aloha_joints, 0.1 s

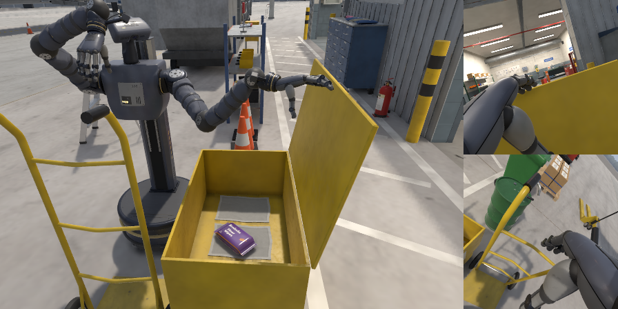R joints 129 2 -77 73 -92 103 -109, 484 75 1168, 0 0 -100, 100 0 0, 96, tips 15 -12 123, 21 106 124, 4 106 125, -13 107 122, -28 104 102. L joints 66 31 35 72 -35 -53 23, 543 794 1087, 47 59 -66, -1 -74 -67, 96, tips 15 24 116, 21 -118 117, 4 -118 118, -12 -119 114, -28 -113 96. Torso joints 529. Camera 1454 613 1397, -87 -8 -48, -8 100 -2
[1.152, 0.541, 0.613, 1.253, -0.608, -0.921, 0.407, 1.00, 0.015, 0.024, 0.116, 0.021, -0.118, 0.117, 0.004, -0.118, 0.118, -0.012, -0.119, 0.114, -0.028, -0.113, 0.096, 2.246, 0.042, -1.351, 1.282, -1.607, 1.790, -1.901, 1.00, 0.015, -0.012, 0.123, 0.021, 0.106, 0.124, 0.004, 0.106, 0.125, -0.013, 0.107, 0.122, -0.028, 0.104, 0.102, 0.529]

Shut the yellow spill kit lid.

[1.229, 0.585, 0.593, 1.149, -0.650, -0.897, 0.443, 1.00, 0.015, 0.024, 0.116, 0.021, -0.118, 0.117, 0.004, -0.118, 0.118, -0.012, -0.119, 0.115, -0.028, -0.116, 0.094, 2.245, 0.042, -1.351, 1.280, -1.607, 1.790, -1.903, 1.00, 0.015, -0.012, 0.123, 0.021, 0.106, 0.124, 0.004, 0.106, 0.125, -0.013, 0.107, 0.122, -0.028, 0.104, 0.102, 0.529]
